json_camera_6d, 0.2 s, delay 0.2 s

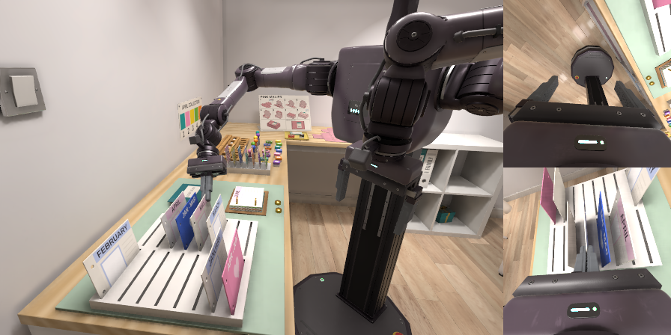R -132 86 738, 3 91 -41, -98 11 17, 1. L 221 79 484, 3 86 52, -61 -39 69, 110. Base. Camera 465, 3 -93 -36
{"right": {"position": [-0.132, 0.086, 0.738], "rotation": [-0.198, -0.400, -0.895, -0.980, 0.111, 0.167], "gripper": 0.001}, "left": {"position": [0.221, 0.079, 0.484], "rotation": [-0.790, 0.339, -0.510, -0.612, -0.392, 0.687], "gripper": 0.110}, "base": [0.000, 0.000, 0.000]}

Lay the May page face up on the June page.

{"right": {"position": [-0.144, 0.012, 0.712], "rotation": [-0.197, -0.401, -0.895, -0.980, 0.109, 0.167], "gripper": 0.000}, "left": {"position": [0.221, 0.079, 0.484], "rotation": [-0.791, 0.338, -0.511, -0.612, -0.393, 0.687], "gripper": 0.110}, "base": [0.000, 0.000, 0.000]}
